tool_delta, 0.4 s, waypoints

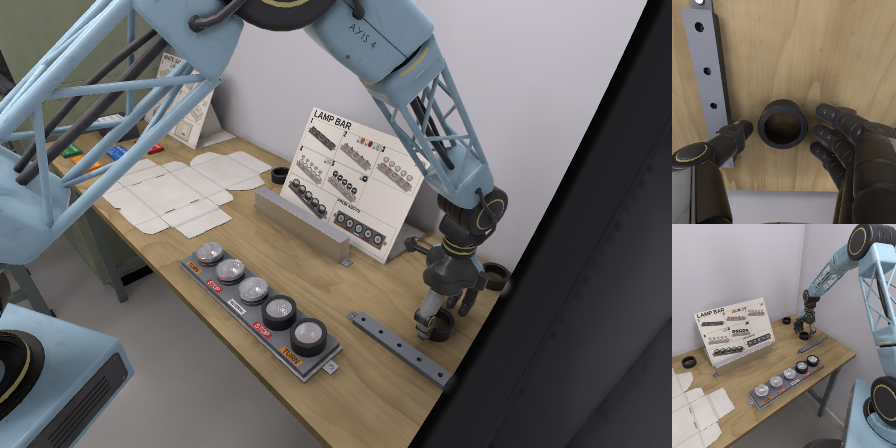R 236 595 529, 1 100 2, 68 -2 73, 82, tips 0 -54 175, 30 50 178, 0 51 178, -30 50 178. Camera 1487, 2 58 82, 100 -4 0

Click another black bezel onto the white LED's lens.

R500500508500499500486t500508500i500492500m500492500r500492500
